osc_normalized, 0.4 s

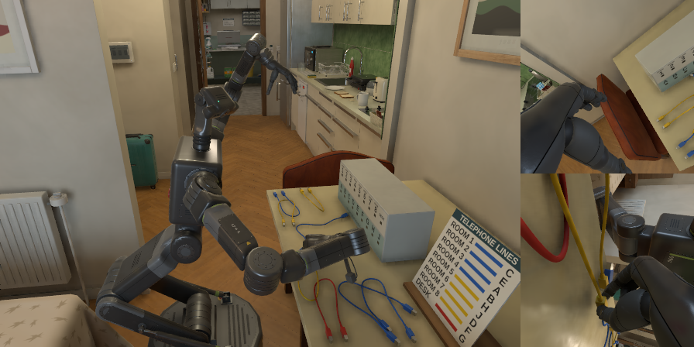R 411 -254 815, 7 75 -66, -100 9 0, 0, tips 14 36 124, 16 57 126, 6 44 64, -10 41 57, -22 40 52. L 399 297 1266, 0 0 -100, -100 0 0, 96, tips 15 12 123, 21 -106 124, 4 -106 125, -13 -107 122, -28 -104 102. Base. Camera 136 -1223 1557, 10 91 -40, 99 -11 -2

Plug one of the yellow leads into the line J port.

[0.078, -0.292, 0.588, 0.007, -0.005, -0.215, 1.00, 0.000, 0.000, 0.000, 0.000, 0.000, 0.000, 0.000, 0.000, 0.000, 0.001, 0.008, -0.006, -0.002, 0.006, -0.006, 0.000, 0.000, 0.000, 0.000, 0.000, 0.000, -1.00, 0.000, 0.000, 0.000, 0.000, 0.000, 0.000, 0.000, 0.000, 0.000, 0.000, 0.000, 0.000, 0.000, 0.000, 0.000, 0.000, 0.000, 0.000]
